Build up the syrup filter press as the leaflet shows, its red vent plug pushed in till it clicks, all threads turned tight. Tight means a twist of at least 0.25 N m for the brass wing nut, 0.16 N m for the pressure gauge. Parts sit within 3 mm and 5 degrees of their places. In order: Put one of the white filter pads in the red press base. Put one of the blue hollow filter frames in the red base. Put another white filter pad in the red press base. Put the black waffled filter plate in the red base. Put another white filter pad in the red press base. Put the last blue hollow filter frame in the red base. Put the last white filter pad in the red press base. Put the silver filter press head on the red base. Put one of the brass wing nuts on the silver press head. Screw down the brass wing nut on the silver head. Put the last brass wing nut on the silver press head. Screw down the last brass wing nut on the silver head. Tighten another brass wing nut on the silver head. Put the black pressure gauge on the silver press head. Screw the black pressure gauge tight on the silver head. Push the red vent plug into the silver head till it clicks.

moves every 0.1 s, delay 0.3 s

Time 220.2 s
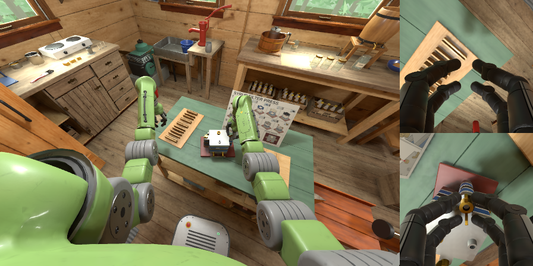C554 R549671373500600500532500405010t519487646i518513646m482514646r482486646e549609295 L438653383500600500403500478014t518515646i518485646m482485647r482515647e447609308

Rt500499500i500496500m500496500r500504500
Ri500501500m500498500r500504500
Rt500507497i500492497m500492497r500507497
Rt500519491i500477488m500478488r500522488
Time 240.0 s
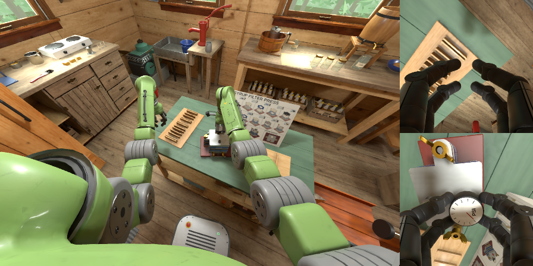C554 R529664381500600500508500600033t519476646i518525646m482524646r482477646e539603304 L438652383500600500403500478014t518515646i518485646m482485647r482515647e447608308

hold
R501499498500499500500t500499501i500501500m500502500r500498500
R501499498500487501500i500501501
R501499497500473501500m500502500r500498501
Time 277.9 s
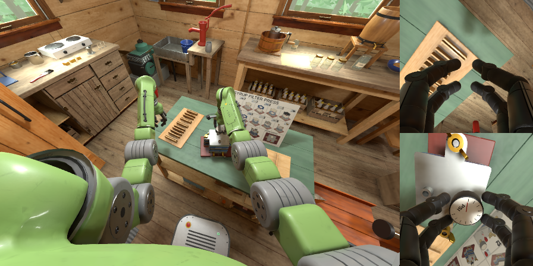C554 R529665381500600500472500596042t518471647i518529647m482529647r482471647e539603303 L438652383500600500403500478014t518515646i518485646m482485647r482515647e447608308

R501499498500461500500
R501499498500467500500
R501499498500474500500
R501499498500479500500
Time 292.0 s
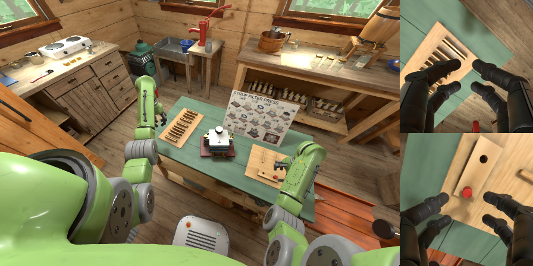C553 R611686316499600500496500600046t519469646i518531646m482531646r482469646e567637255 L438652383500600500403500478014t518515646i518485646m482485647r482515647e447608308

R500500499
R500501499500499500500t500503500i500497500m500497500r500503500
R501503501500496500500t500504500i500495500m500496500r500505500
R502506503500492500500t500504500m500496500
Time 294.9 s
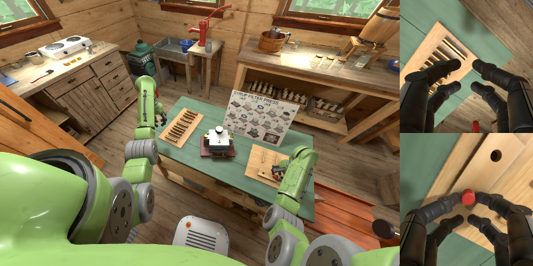C553 R613697318500600500479500598017t519486646i518519646m482508647r482489646e567638256 L438652383500600500403500478014t518515646i518485646m482485647r482515647e447608309

Rt500507497i500490497m500489494r500510495
Rt500519491i500472488m500472483r500527484
Rt500529483i500459476m500460468r500539470
Rt500530482i500458474m500459466r500540468
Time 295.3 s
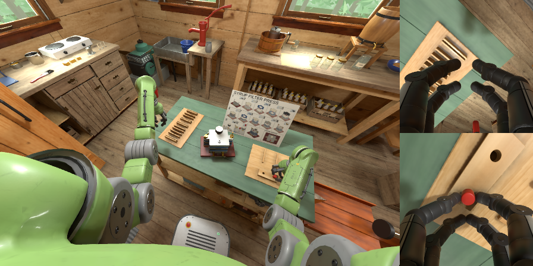C553 R613697318500600500479500598018t519486646i518520646m482506647r482492647e567638256 L438652383500600500403500478014t518515646i518485646m482485647r482515647e447608309

Rm500459466r500540468
hold
Rt500526485i500462478m500462471r500537473
Rt500521490i500470485m500469480r500530481
Rt500514494i500479491m500477487r500522488
Rt500513494i500481492m500479488r500520489
R500496499t500515493i500478490m500477486r500522487
R500491499t500518491i500474488m500472483r500526484
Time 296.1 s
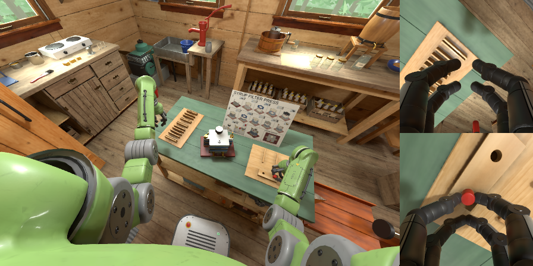C553 R613697318500600500479500598012t519489645i518516645m482503646r482494646e567638256 L438652383500600500403500478014t518515646i518485646m482485647r482515647e447608309

R499480500501498500500t500520490i500472486m500471481r500528482
R496468501501495500500
R493457503500491500500t500521489i500470484m500469479r500530480
R491451505499488500500t500524487i500466481m500465475r500534477
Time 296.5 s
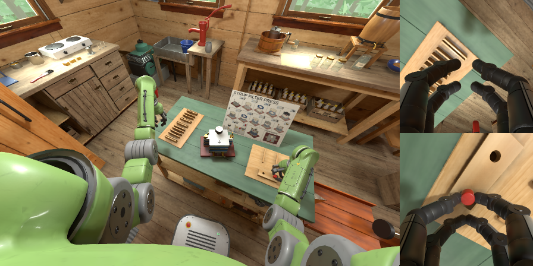C553 R613695318500600500479500598012t519488646i518517645m482504646r482494646e567638256 L438652383500600500403500478014t518515646i518485646m482485647r482515647e447608308

R487451507499487500500t500527484i500462477m500462470r500537472
R483456510500486501500t500529481i500459473m500459466r500540468
R474469515500485501500t500529482
R464484521499485501500
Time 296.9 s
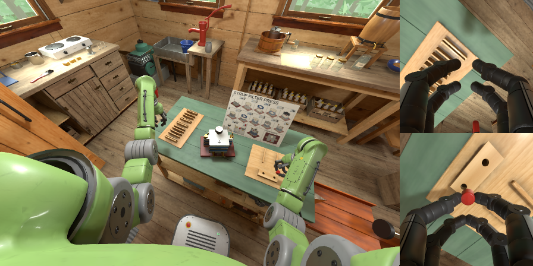C553 R610678319501600501467500595012t519489646i518517645m482504646r482494646e567634257 L438652383500600500403500478014t518515646i518485646m482485647r482515647e447608309

R457494525499486500500r500540469
R454498527500486500500t500523487i500465481m500466475r500533477
R453499526500486501500t500517492i500473488m500473483r500526485
R454499526500485501500t500514494i500478491m500477487r500522488
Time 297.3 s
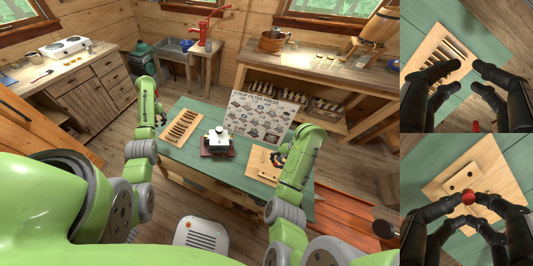C553 R599665326500600500448500585011t519489645i518517645m482503646r482494645e565628262 L438652383500600500403500478014t518515646i518485646m482485647r482515647e447608309

R454499526501485501500t499517492i500473487m500473483r500526484
R454499526501486501500t499521489i500469484m500469479r500530480
R454499525501486500500t500524486i500465480m500465474r500534476
R454498526501486500500t500527484i500462477m500462470r500537472
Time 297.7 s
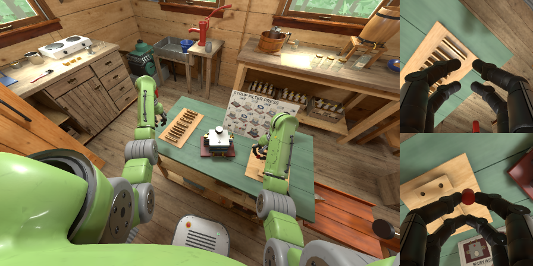C553 R579664338500600499431501572012t519489646i518517646m482503646r482494646e559627268 L438652383500600500403500478014t518515646i518485646m482485647r482515647e447608308

R455498526501486501500t500529482i500459473m500459466r500540468
R455499526501486501500
R454499526501486501500
R454498526501486501500
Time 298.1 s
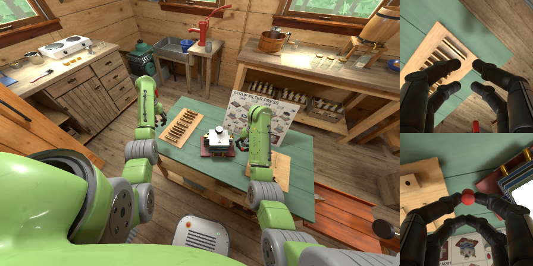C553 R558664350501600500417501555012t518489645i518517645m482503646r482494645e552625277 L438652383500600500403500478014t518515646i518485646m482485647r482515647e447608308

R461498522501487501500
R471498516501490501500
R484499509502495501500
R495499503502498500500
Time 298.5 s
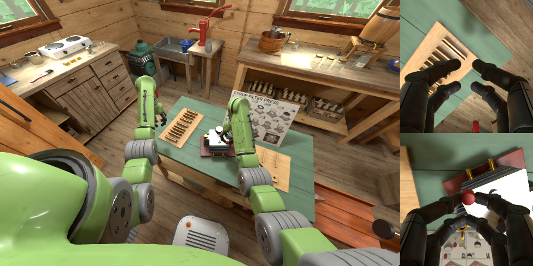C553 R538664362500600499407501536011t518489645i518517645m482503646r482494645e544619287 L438652383500600500403500478014t518515646i518485646m482485647r482515647e447608308

Rt501526485i500462477m500462471r500537473
Rt501520490i500469484m500469479r500530481
Rt500514494i500478490m500477487r500522488
Rt500512495i500480492m500479489r500520490
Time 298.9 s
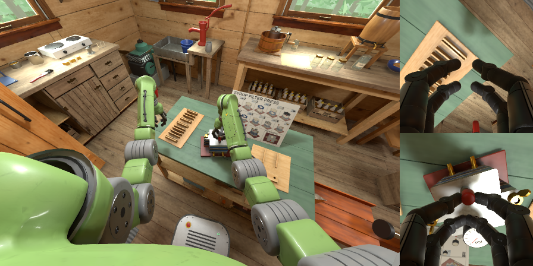C554 R530664367500600500404500527011t518489645i518517645m482503646r482494645e541615291 L438652383500600500403500478014t518515646i518485646m482485647r482515647e447608308

Rm500479488
R501499500t500514494r500520489
hold
hold
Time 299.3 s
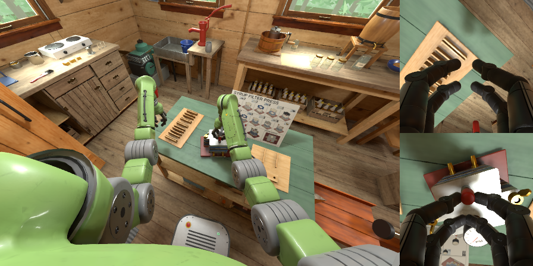C553 R530664368500600501404500527013t519488646i518517645m482504646r482494646e540616292 L438652383500600500403500478014t518515646i518485646m482485647r482515647e447608308

Rt500516492i500477489m500476485r500523486
R501500498t500520490i500472486m500470481r500529482
R502501499t500517492i500476489m500475485r500524486
R502502500t500514494i500481492m500479488r500520489
R502502500500501501500
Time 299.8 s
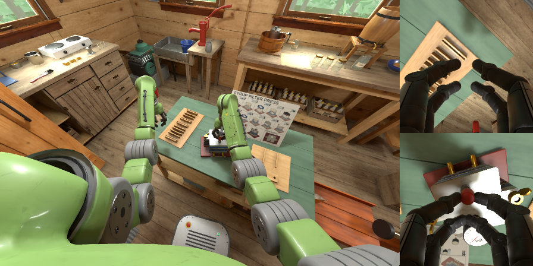C553 R530664368500600501404500527013t519488646i518517645m482504646r482494646e540615292 L438652383500600500403500478014t518515646i518485646m482485647r482515647e447608308

R501499499500500500500t500516493i500477490m500476486r500523487
R501498499t500519490i500474487m500473482r500527484
R501499499500500500500
hold
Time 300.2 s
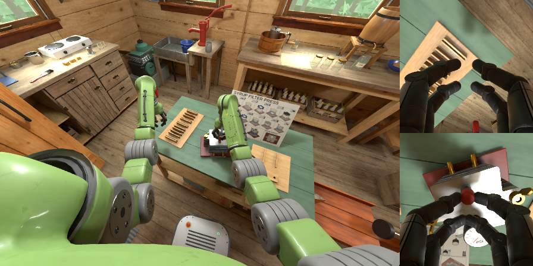C553 R530665368500600501404499527013t519488646i518517646m482504646r482494646e541615292 L438652383500600500403500478014t518515646i518485646m482485647r482515647e447608308

Rt500518491m500473483
hold
Rt500517491i500475488m500475484r500525485
R501500499t500513494i500480492m500479488r500520489
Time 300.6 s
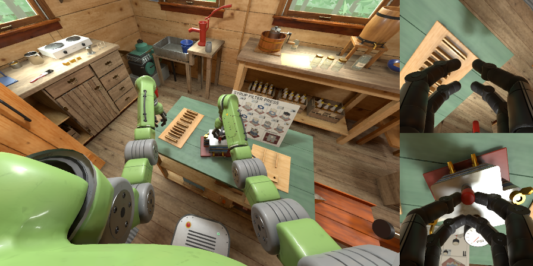C554 R530665368500600500404500527012t519488646i518517645m482503646r482494646e541615292 L438652383500600500403500478014t518515646i518485646m482485647r482515647e447608308

R501501499
R501503498
R501504498t500516493i500477490m500476486r500524487
Rt500519490i500472486m500472482r500528483
R501502499t500522488i500468483m500468478r500532479
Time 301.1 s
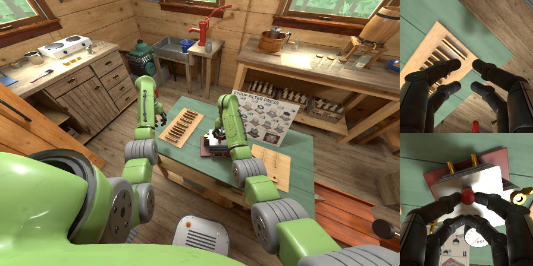C553 R530665368500600500404500527013t519488646i518517646m482503646r482493646e541615292 L438652383500600500403500478014t518515646i518485646m482485647r482515647e447608308

Rt500525486i500464480m500465474r500536475
R501502500t500528483i500461475m500462469r500539470
Rt500529481i500459473m500460466r500541468
R502501500
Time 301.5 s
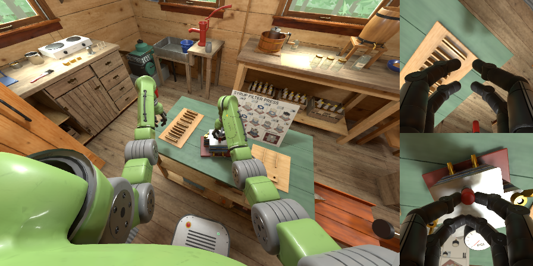C553 R530666368500600501404500527012t519489646i518517645m482503646r482493646e541616292 L438652383500600500403500478014t518515646i518485646m482485647r482515647e447608309

R502501500t500529482m500460467
R502502500t500528483
hold
R502502500499501500500
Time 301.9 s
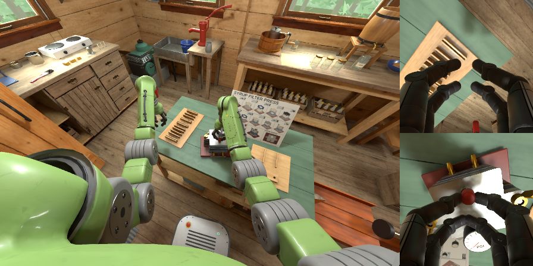C553 R530667368500600501404500527011t519489645i518517645m482503645r482494645e541616292 L438652383500600500403500478014t518515646i518485646m482485647r482515647e447608309

hold
R502503499
hold
R502503498
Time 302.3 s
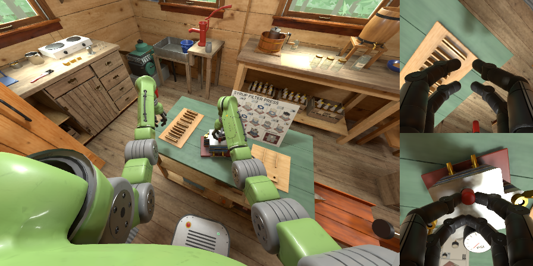C553 R530667369500600500404500527011t519489645i518516645m482503645r482494645e541616293 L438652383500600500403500478014t518515646i518485646m482485647r482515647e447608309

hold
R501503498
hold
R502502499
R503501499
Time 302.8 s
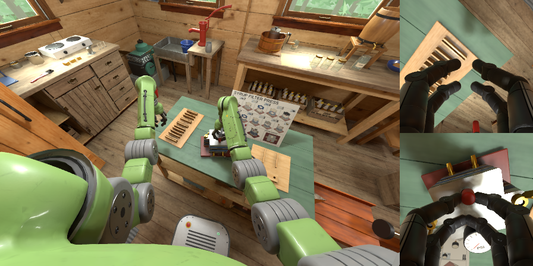C553 R530667368500600500404500527011t519489645i518516645m482503645r482494645e541616292 L439652383500600500403500478014t518515646i518485646m482485647r482515647e447608309

R502501499500500500500
R501500498
R502500498
R502501499
R502502498
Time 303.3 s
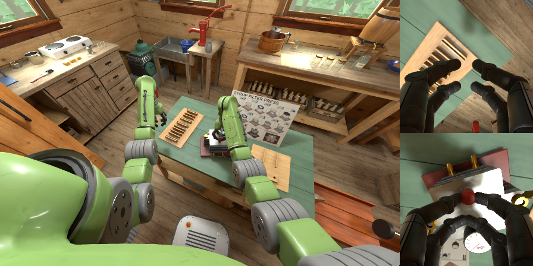C553 R530667368500600500404500527011t519489645i518516645m482503645r482494645e541616292 L438652383500600500403500478014t518515646i518485646m482485647r482515647e447608309

R501502498
R501503498
R501502499
R500501500
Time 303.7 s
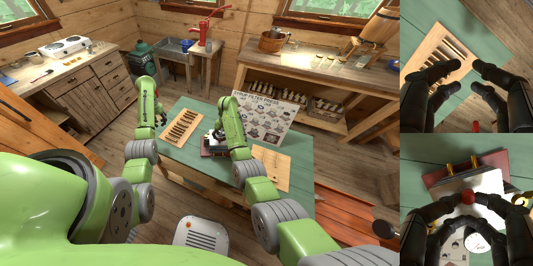C553 R530667368499600500404499527011t519489645i518517645m482503645r482494645e541616292 L438652383500600500403500478014t518515646i518485646m482485647r482515647e447608308

hold
hold
R501500500
hold
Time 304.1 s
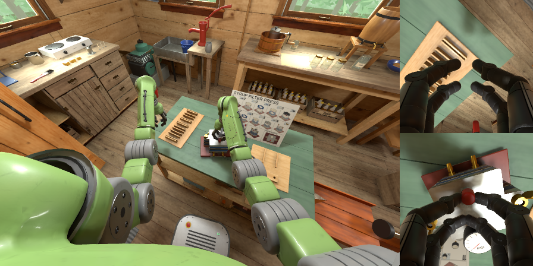C553 R530667368499600500404500527011t519489645i518516645m482503645r482494645e541616292 L438652383500600500403500478014t518515646i518485646m482485647r482515647e447608309

R501501499
R501502498
hold
R501503499m500459466
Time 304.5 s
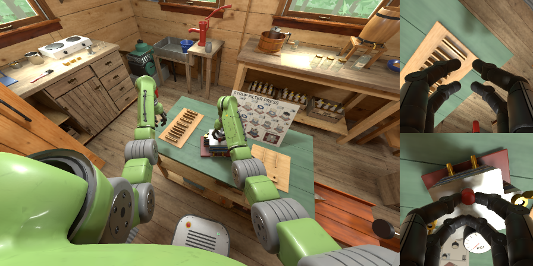C553 R530667368500600500404500527011t519489645i518516645m482503645r482494645e541616292 L438652383500600500403500478014t518515646i518485646m482485647r482515647e447608309

R502501500
R502501501
R502501501
R503500500
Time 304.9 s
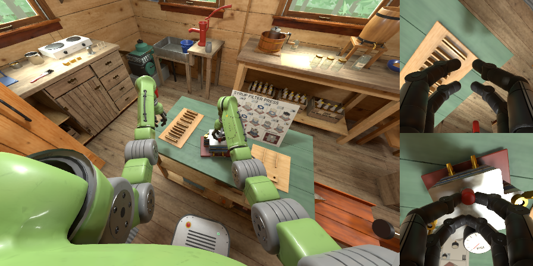C553 R530667368499600500404499527011t519489645i518516645m482503645r482494645e541616292 L438652383500600500403500478014t518515646i518485646m482485647r482515647e447608309

R503500499
R502500499
R502501499
R502502498
